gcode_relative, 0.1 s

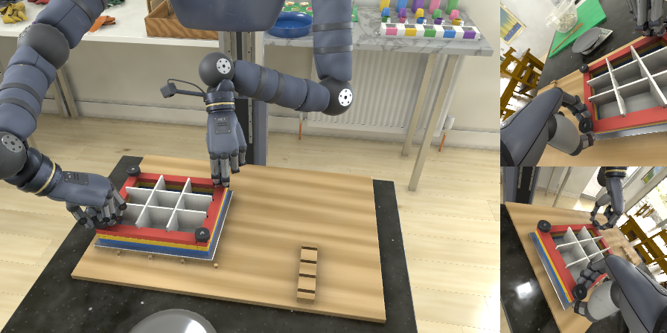R 579 -164 80, 0 0 -100, -51 86 0, 25, tips 15 25 124, 23 66 125, 6 64 125, -10 40 66, -22 39 59. L 424 36 80, 0 0 -100, -96 -30 0, 24, tips 16 -27 124, 24 -65 125, 7 -66 125, -10 -40 66, -21 -39 59. Base. Camera 1074 203 635, -77 -12 -62, -14 99 -2

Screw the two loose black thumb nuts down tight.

T1 G91 G1 X-0.4 Y0.0 Z0.0 A0.0 B0.0 C-2.0 S24.3
T1 M100 (middle) 0.1 1.9 0.2
T2 G91 G1 X0.0 Y0.0 Z0.0 A0.0 B0.0 C-2.1 S24.3
T2 M100 (thumb) 0.0 2.3 0.0
